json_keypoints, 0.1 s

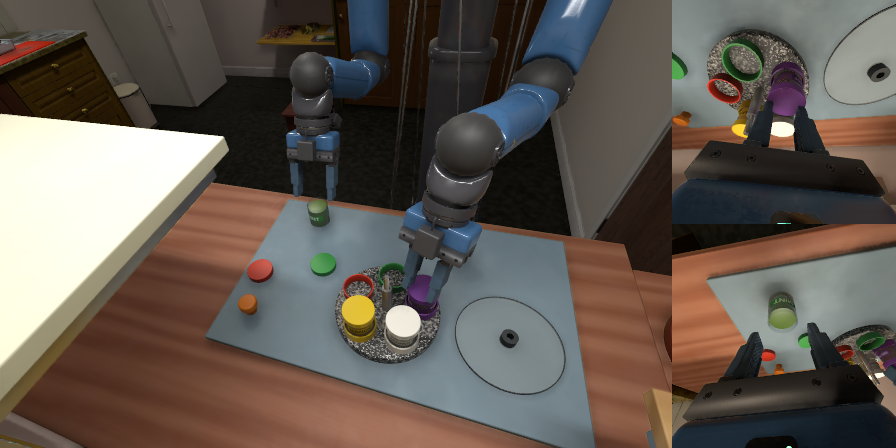R 437 -240 100, 34 1 -94, -4 100 0, 64. L 615 7 102, 32 -13 -94, 37 93 0, 31. Base. Camera 920 16 553, -64 -29 -72, -31 94 -10
{"right": {"points": [396.2, -241.2, 212.3, 438.6, -281.6, 99.6, 435.6, -198.1, 99.5]}, "left": {"points": [576.0, 21.8, 214.7, 623.9, 30.7, 102.1, 605.2, -17.2, 102.0]}, "base": [0.0, 0.0, 0.000]}

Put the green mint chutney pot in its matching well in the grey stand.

{"right": {"points": [396.9, -241.2, 212.8, 439.3, -281.5, 100.0, 436.2, -198.1, 99.9]}, "left": {"points": [577.2, 22.2, 219.1, 630.1, 45.6, 106.0, 599.7, -32.1, 106.5]}, "base": [-0.1, 0.2, 0.001]}
